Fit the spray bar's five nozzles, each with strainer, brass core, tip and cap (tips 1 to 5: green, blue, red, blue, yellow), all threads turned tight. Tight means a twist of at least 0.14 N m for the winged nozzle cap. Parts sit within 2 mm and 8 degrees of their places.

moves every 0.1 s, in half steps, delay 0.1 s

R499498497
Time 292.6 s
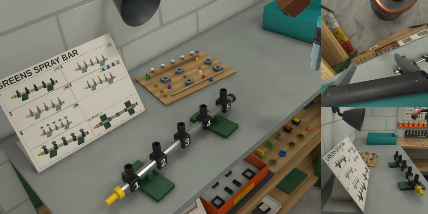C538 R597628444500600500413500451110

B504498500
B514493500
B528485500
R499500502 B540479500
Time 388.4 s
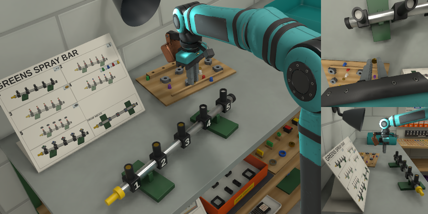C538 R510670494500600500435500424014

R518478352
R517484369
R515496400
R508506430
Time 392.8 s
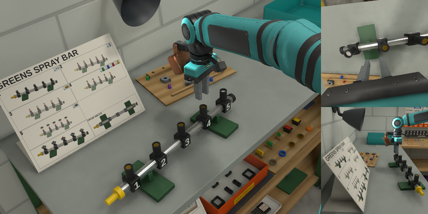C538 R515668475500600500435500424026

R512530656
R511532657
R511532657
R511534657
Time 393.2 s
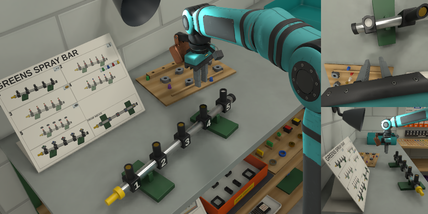C538 R517673500500600500435499424026

R511534657
R511534657
R510536655
R510538652
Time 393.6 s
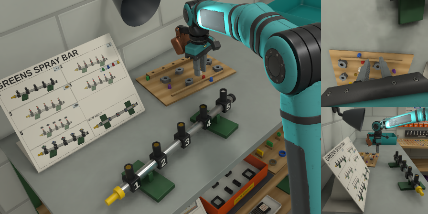C538 R518679525500600499435499424026

R507538639
R507536621
R506532590
R504528560
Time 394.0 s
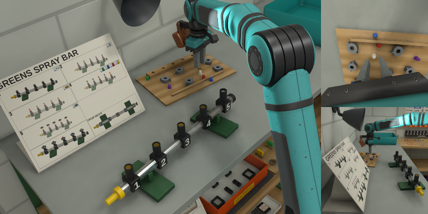C538 R519685549500600499435499424026

R502518533
hold
hold
R499498498
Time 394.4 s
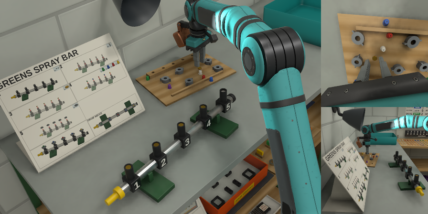C538 R520689557500600500435500424026

hold
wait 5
R499506496
R499514496
R499522496
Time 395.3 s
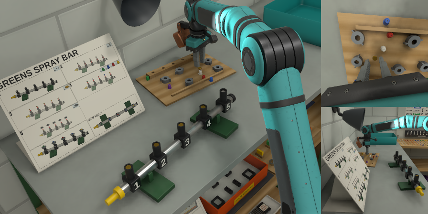C538 R520690557500600500435500424026

R497522497
R497516497
hold
R500502497
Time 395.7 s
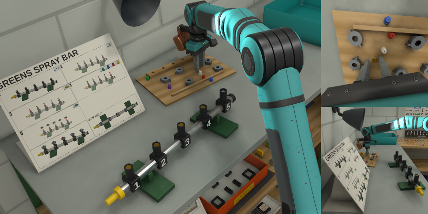C538 R520694556500600500435500424026

R500498497500500500486
R500498497
hold
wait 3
R499478498
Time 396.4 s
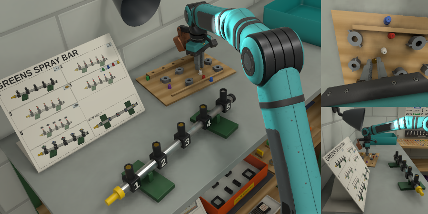C538 R520694556500600500435500424014

R499458496
R501432486
R505416466
R511412433
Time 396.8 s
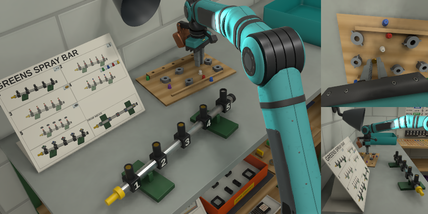C538 R520688555500600500435500424014

R516416399
R520430370
R524442353
R525454344
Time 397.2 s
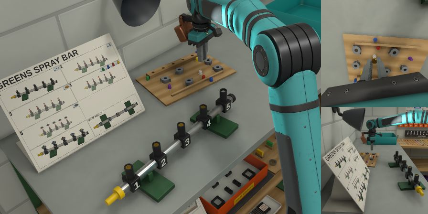C538 R522676540500600500435500424014

R526462340
R526468340
R526470340
R526474340
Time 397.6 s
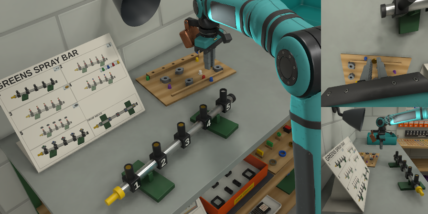C538 R527670515500600500435500424014

R526476340499502498500
R524482353
R522488370
R515498402
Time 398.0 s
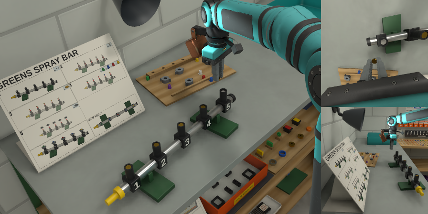C538 R531667491500600500434500425014

R510506430
R505508461
hold
hold
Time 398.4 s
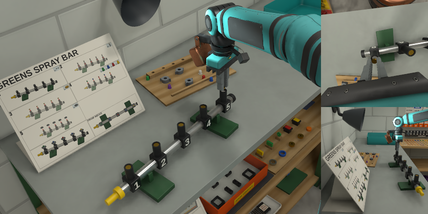C538 R532668480500600500434500425014

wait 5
R500498497
R502502496
R502504496
R502506499
